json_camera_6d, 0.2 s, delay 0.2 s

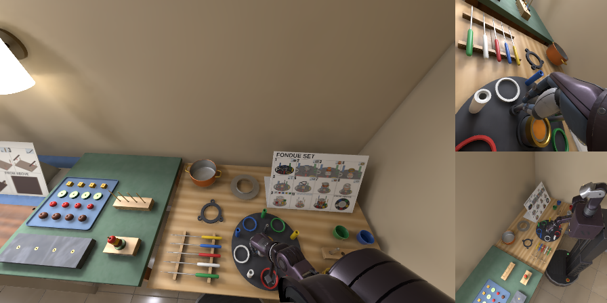R 112 390 662, 0 68 73, -66 -55 51, 1, tips 13 31 103, 20 42 105, 4 48 106, -9 36 47, -18 35 43. Base. Head -17 47. Camera 824, 0 -68 -73
{"arm": {"position": [0.112, 0.390, 0.662], "rotation": [-0.753, 0.482, -0.448, -0.659, -0.554, 0.509], "gripper": 0.001, "thumb": [0.013, 0.031, 0.103], "index": [0.020, 0.042, 0.105], "middle": [0.004, 0.048, 0.106], "ring": [-0.009, 0.036, 0.047], "little": [-0.018, 0.035, 0.043]}, "base": [0.000, 0.000, 0.000], "head": [-0.299, 0.821]}

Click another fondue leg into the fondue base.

{"arm": {"position": [0.112, 0.388, 0.660], "rotation": [-0.753, 0.482, -0.448, -0.658, -0.554, 0.509], "gripper": 0.000, "thumb": [0.013, 0.045, 0.098], "index": [0.018, 0.035, 0.102], "middle": [0.004, 0.036, 0.100], "ring": [-0.009, 0.036, 0.047], "little": [-0.018, 0.035, 0.043]}, "base": [0.000, 0.000, 0.000], "head": [-0.299, 0.822]}
